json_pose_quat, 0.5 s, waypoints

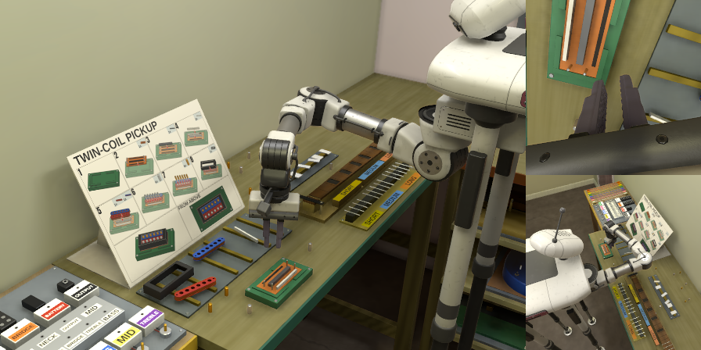R 494 344 82, 0 1 -100, 87 49 0, 16. Base. Camera -175 1440 910, 48 -75 -45, -83 -55 3
{"arm": {"position": [0.494, 0.344, 0.082], "rotation": [0.002, -0.504, -0.863, -0.003], "gripper": 0.016}, "base": [0.000, 0.000, 0.000]}

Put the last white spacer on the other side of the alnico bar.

{"arm": {"position": [0.592, 0.288, 0.077], "rotation": [0.001, -0.226, -0.974, -0.002]}}
